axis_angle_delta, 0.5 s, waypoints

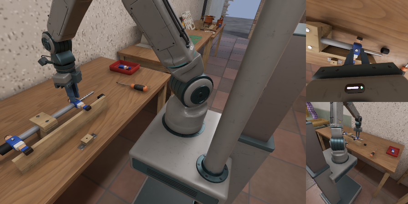R 497 122 101, 1 0 -100, 35 -94 0, 20. Base. Camera -30 470 490, 35 -73 -59, -89 -45 3

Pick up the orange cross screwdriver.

position: -2.9 -10.3 1.5; rotation: -0.01 0.00 -1.00 6.3; gripper: 5.6
base: 0.0 0.0 0.0
